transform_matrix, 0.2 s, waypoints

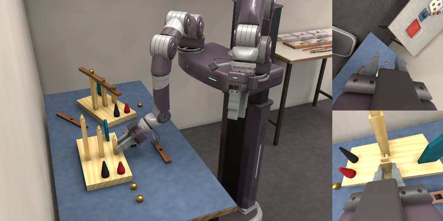R 526 -63 58, 82 -23 -52, -27 -96 0, 25. L 352 394 360, 27 20 -94, 90 31 32, 46. Base. Camera 1012 981 845, -50 -72 -48, -82 58 -1
right matrix: 0.506 -0.267 0.820 0.526 -0.138 -0.964 -0.228 -0.063 0.851 0.003 -0.524 0.058; gripper: 0.025
left matrix: -0.353 0.897 0.267 0.352 0.931 0.307 0.197 0.394 0.094 0.318 -0.943 0.360; gripper: 0.046
base: 0.000 0.000 0.000

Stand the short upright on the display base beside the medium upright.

right matrix: 0.513 -0.267 0.816 0.525 -0.138 -0.964 -0.228 -0.063 0.847 0.004 -0.531 0.057; gripper: 0.015
left matrix: -0.353 0.897 0.267 0.352 0.931 0.307 0.197 0.394 0.095 0.318 -0.943 0.360
